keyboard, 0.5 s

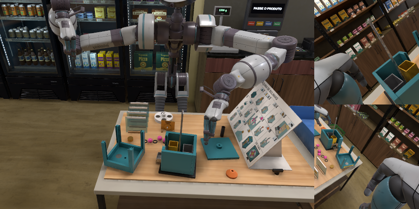R -412 359 1112, -2 100 8, 30 8 -95, 9, tips 21 38 153, 23 79 155, 9 54 93. L 225 610 779, -11 95 -29, 35 31 88, 33, tips 21 -21 153, 21 -95 155, 8 -54 93. Base. Camera 764, 1 50 87, 100 -1 0

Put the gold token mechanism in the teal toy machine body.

R> d54 f83 s27 q28 l2 L> x1
